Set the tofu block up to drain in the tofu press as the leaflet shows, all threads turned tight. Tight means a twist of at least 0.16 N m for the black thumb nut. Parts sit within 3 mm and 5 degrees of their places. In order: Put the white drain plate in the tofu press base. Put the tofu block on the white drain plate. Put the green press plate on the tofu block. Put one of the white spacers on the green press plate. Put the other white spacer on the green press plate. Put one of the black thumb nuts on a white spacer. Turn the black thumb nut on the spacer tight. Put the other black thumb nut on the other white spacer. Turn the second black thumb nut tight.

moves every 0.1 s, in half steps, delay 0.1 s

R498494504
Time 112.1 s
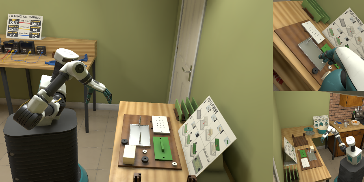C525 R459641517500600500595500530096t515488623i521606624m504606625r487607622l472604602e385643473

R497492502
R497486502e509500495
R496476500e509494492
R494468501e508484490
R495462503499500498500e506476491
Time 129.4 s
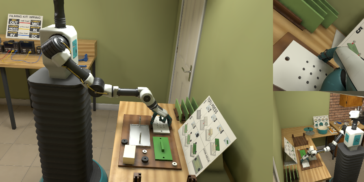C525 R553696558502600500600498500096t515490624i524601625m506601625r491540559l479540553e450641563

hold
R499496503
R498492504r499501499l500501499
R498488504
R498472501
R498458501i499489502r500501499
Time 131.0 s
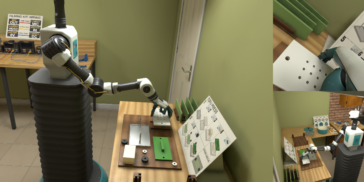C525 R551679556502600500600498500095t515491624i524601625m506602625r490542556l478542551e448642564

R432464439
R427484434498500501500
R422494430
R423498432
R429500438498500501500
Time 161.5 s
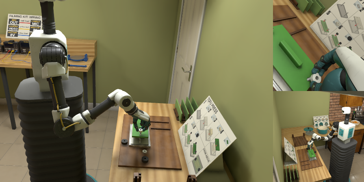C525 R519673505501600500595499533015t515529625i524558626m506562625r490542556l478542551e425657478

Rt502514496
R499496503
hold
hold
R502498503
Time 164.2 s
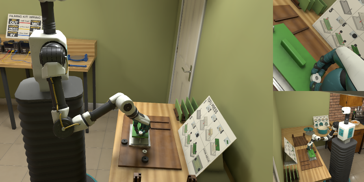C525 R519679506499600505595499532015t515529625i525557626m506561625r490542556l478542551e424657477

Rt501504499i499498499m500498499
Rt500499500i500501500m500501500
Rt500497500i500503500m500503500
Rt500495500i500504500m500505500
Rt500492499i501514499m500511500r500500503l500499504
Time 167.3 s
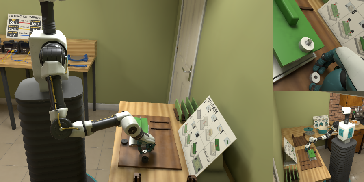C525 R526697489501600500588499548026t515525624i524565626m507567625r490541566l479539559e426651466

Rt500505500i500494500m500495500
Rt500501499i500499499m500495500
Rt500501499m500495500
Rt500504499i499497499m499500500
Rt500511498i499494499m500499499r500500499l500500499
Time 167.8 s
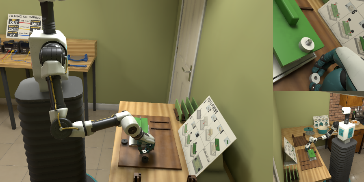C525 R526697489501600500588499548019t515526624i524561625m507561625r490541566l479539559e426651466

R498488501t501518496i498491498m500496497r500500497l500500497
R498466501t502521494i498490497m500492496
R499434503t503518495r500500497l501500497
R500408504r500500497l501501498
R506394513i498489496l501501498
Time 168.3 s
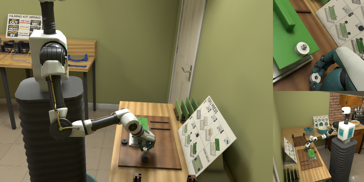C525 R526691489502600500588498548016t514529624i524560626m507561625r490541562l479539556e426649462

R515392528r500500497l500500498
R529410551
R545440573r500501497l500500498
R555464590
R558484596
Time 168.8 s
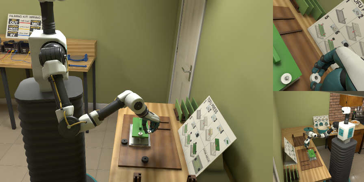C525 R531668498502600501588498548016t514529624i524559626m507561625r490541558l479540553e438649469

R553494590m499493497r499501498l500501499
R544496576
R529496551
R512496523
hold
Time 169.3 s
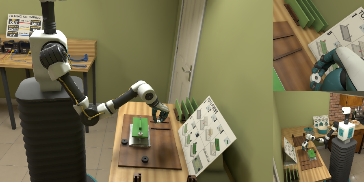C525 R544666519501600500588499548016t514529624i524559626m506561625r490542556l478541551e452651499

Rt504515496i498491497m500494498r500501500l500501499
Rt504513497m500496499
Rt503513497
hold
R496498500
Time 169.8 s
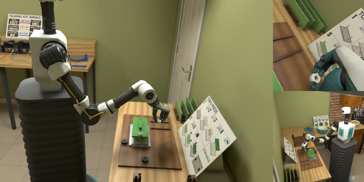C525 R545666519501600500588499548016t515529625i524559626m506561625r490543556l478542550e452651500

hold
hold
hold
hold
B497506500
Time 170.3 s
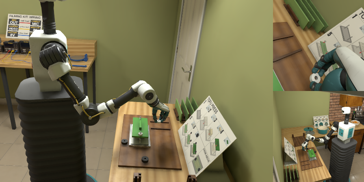C525 R544667519501600500588499548016t515529625i524559626m506561625r490543556l478542550e452651500

B491516500
B485527501
B480535501
B478540501
B477542501
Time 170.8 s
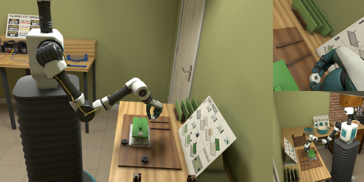C525 R534666530501600500588499548016t515529625i524559626m506561625r490543556l478542550e443651509

B477540501
B480534501
B485526500
B491516500
hold
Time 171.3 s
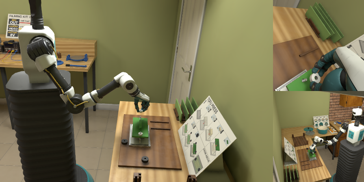C525 R519666546502600500587498548016t515529625i524559626m506561625r490543556l478542550e427651524

hold
R510516494501502502500 B500500500
R510526496500504500500
R502530503500506500500
R497528507t501513497
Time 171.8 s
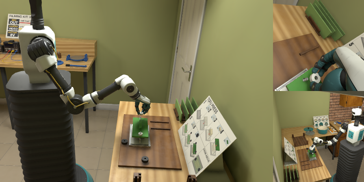C525 R521671545501600501588499547016t515529625i524559626m506561625r490543556l478542550e426651526

R497518502
R500506500500502500500
hold
hold
R497496502
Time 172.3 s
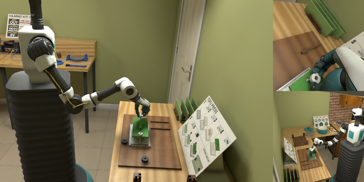C525 R521674545501600501589499545016t514529625i524559626m506561625r490543556l478542550e425652527

R494496506
R491496508503500501500
R491498508504500502500
R493500504
R497502502
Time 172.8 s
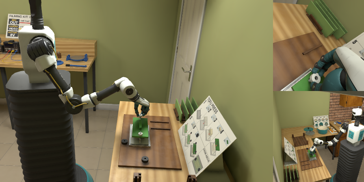C525 R519674546500600503589499545016t514529625i524559626m506561625r490543556l478542550e424652527

R498504501t504513497
R498504501
R498504501
hold
hold
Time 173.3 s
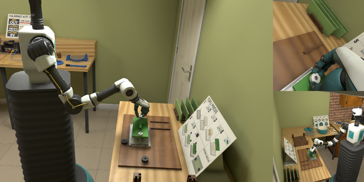C525 R519676546499600503589499545016t515528625i524559626m506561625r490543556l478542550e424653527

hold
R497506502
R497512502
R497514502
R498510501t501510498i499493498m500497499
Rt500503499i500498499m500499499
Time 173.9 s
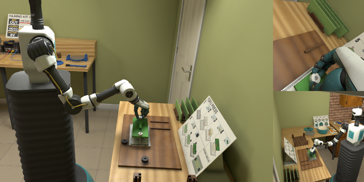C525 R519679546500600503589499545016t515528625i524559626m506561625r490543556l478542550e423653527

Rt500499500i500501500m500501500
R497496502500498500500t500497500i500503500m500503500
Rt501495500i500505500m500505500
Rt501492499i500512499m500510500r500499502l500498504
Rt500495499i499509499m500507500r500498506l501497504
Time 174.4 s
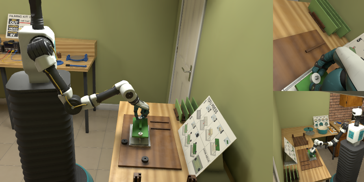C525 R519680546499600503589499546025t515524625i524564626m506565625r490543556l478542551e423653527

Rt500499500i499505500r500499504l500499504
Rt500502500l500500502
R499486498r500500502l500500502
R499468491
R501454467499502498500t500494500i500506500m500507500r500500502l501500502
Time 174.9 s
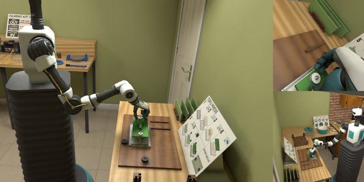C525 R519679546499600503589499546034t515522624i523571625m506571625r490541561l478540556e423653526

R503456432r500500502
R505468405500502500500r500500502l501500502
R506482391500502500500r500500502
R506492391
R507494393499502498500r500499501l500500501
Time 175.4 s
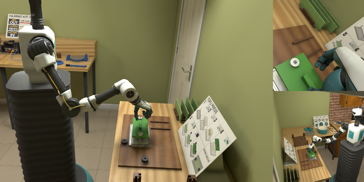C525 R521671525500600502590499544046t515516624i523577625m506578625r490541565l479540558e425646503

R507494393497504499500r500499501
R507496393
R506496391
R507496393500502500500
R507504393499504498500
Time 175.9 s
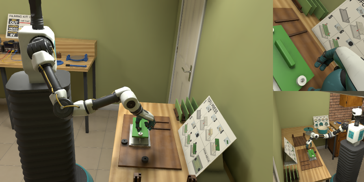C525 R523671499500600501590500543046t515516624i523577625m506578625r490540566l478540559e424637487

R508514394
R505536412497502499500
R504558434497502499500
R503568463
R500562484
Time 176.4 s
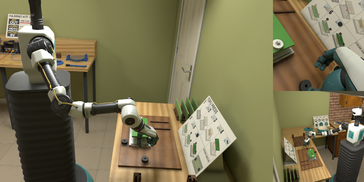C525 R526679474500600500591500541046t515516624i523577625m506578625r490540566l478540559e426630481

R497540499
R497516502
R497500502499502498500
hold
hold
